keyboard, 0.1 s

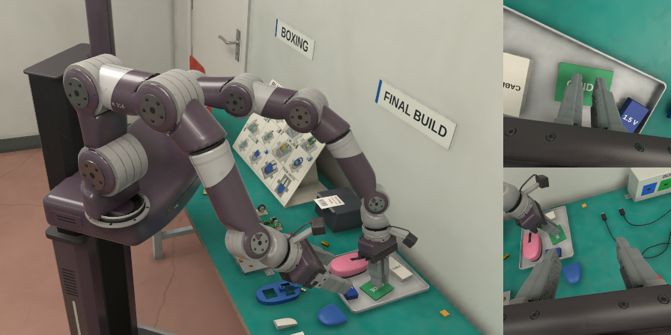R 208 660 700, 80 54 26, 30 1 -95, 70. L 384 858 891, 19 95 -25, -79 0 -61, 16. Base. Camera 1698, 3 52 85, 100 -6 0

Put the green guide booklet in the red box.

L> x2
